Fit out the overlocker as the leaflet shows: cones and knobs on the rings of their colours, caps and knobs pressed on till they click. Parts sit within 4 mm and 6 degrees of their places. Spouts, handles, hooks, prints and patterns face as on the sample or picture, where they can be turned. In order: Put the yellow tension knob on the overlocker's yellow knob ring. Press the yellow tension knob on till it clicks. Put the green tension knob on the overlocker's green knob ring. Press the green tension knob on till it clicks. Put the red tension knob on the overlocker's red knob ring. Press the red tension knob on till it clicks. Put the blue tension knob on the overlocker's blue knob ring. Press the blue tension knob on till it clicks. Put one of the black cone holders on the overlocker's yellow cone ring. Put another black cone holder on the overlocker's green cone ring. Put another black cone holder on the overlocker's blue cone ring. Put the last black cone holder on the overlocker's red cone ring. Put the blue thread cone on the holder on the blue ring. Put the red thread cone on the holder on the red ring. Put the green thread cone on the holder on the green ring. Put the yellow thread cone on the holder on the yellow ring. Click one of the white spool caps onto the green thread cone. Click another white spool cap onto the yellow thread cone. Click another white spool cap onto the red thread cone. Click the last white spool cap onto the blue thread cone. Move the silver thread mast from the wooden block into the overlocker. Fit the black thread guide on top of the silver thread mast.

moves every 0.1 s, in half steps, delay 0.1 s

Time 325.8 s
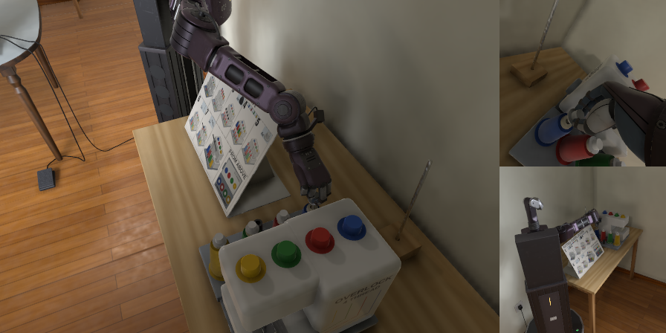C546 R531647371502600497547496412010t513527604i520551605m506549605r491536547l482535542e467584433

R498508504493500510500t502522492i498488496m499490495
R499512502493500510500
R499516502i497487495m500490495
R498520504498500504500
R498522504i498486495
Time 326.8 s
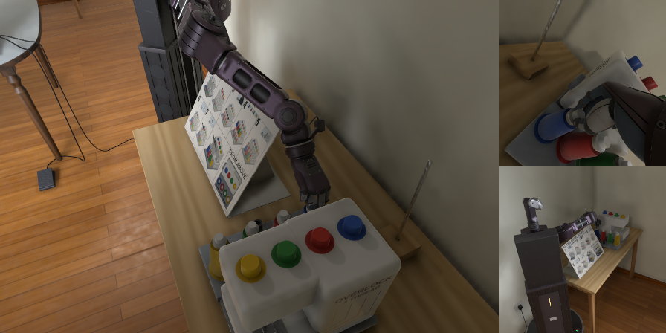C546 R530653371497600493548495412008t511529604i520551605m505548605r491536547l482535542e471587434

R499532502t504522491i498488496
hold
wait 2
R500514500
R500500500
R500496500
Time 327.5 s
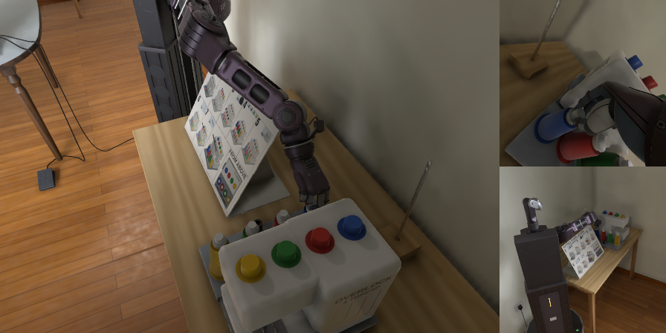C546 R530653371496600493548496412008t512529604i520551605m505548605r491536547l482535542e471587434

R501496503
R500496504
hold
Rt502516494i498492497m500494497
hold
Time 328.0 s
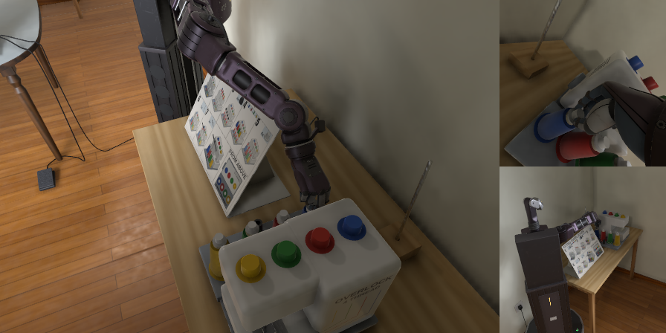C546 R530653371496600493548496412008t512529604i520551605m505548605r491536547l482535542e471586434

hold
Rt501508498i499495499m500497499
R501500503t499500500i500499500m500499500
Rt500498500i500502500m500502500
R498500504t500497500i500504500m500504500
Rt501491500i500510500m500512500r500500501l500500501
R498496504t501489500i500511500m500515500r501497503l500498504
R499478502t501492500i500506500m500511500r500499505l500499503
